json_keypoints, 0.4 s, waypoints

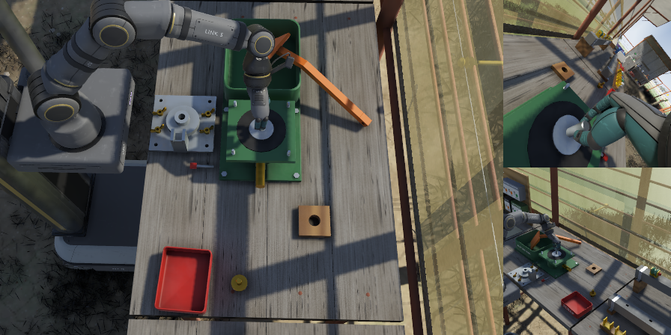R 541 -1 133, 0 0 -100, 0 -100 0, 5, tips 13 25 104, 14 49 105, 5 37 60. Base. Camera 531 -585 1224, -1 39 -92, 100 2 0
{"arm": {"points": [540.8, -1.4, 253.4, 540.5, 11.3, 133.4, 540.6, -14.0, 133.4], "thumb": [12.7, 24.8, 103.9], "index": [13.7, 48.9, 104.8], "middle": [5.3, 36.6, 59.9]}, "base": [0.0, 0.0, 0.000]}

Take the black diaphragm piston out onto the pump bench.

{"arm": {"points": [535.8, -15.2, 288.4, 535.5, -5.2, 168.4, 535.6, -25.2, 168.4], "thumb": [13.8, 33.7, 102.0], "index": [14.9, 38.9, 101.9], "middle": [5.4, 36.6, 56.4]}, "base": [0.1, 0.0, 0.000]}
